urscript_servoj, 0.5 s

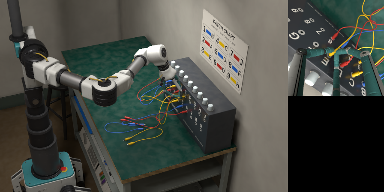R joints 90 57 -90 103 68 -77 -53, 698 -347 199, 40 -9 -91, -17 97 -17, 4, tips 0 -12 197, 2 5 196, -6 5 198. Torso joints 365. Base. Camera -79 -1931 1489, 28 76 -59, 94 -35 0
servoj([1.5789, 0.9950, -1.5703, 1.8012, 1.1818, -1.3442, -0.9251])
rq_move(249)
set_thumb([0.000, -0.012, 0.197])
set_index([0.002, 0.005, 0.196])
set_middle([-0.006, 0.005, 0.198])
set_torso([0.365])
set_base([0.000, 0.000, 0.0000])

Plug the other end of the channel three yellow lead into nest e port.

servoj([1.5502, 1.0360, -1.5003, 1.7263, 1.3427, -1.2331, -1.0148])
rq_move(210)
set_thumb([0.000, 0.013, 0.186])
set_index([-0.023, -0.013, 0.181])
set_middle([0.022, -0.015, 0.181])
set_base([0.000, 0.000, 0.0003])
